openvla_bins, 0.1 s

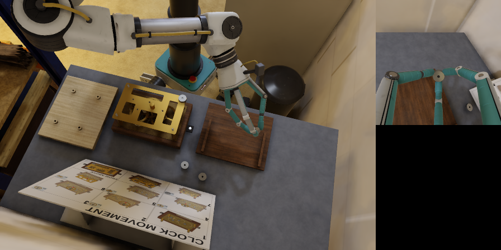R 185 13 801, 42 83 36, -85 50 -15, 19, tips 0 -16 199, 14 8 199, -13 8 199. Base. Camera 872, 0 -38 -93

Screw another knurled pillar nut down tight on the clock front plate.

116 127 128 116 95 118 4 128 129 128 127 128 128 129 128 128 128 128 128
